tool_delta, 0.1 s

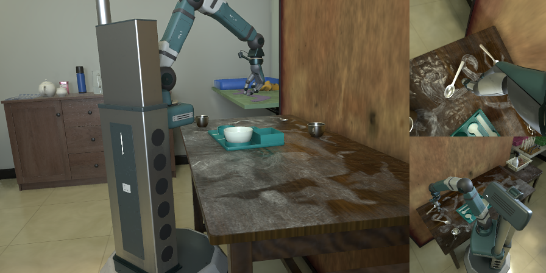R 196 173 1622, -54 80 -26, 72 60 34, 0, tips 50 49 117, 21 47 121, 5 41 64. Base. Camera 315, -1 22 98, 100 5 0

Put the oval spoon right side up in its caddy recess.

R511514538500499498500t500500500i500500500m500500500 B500500500
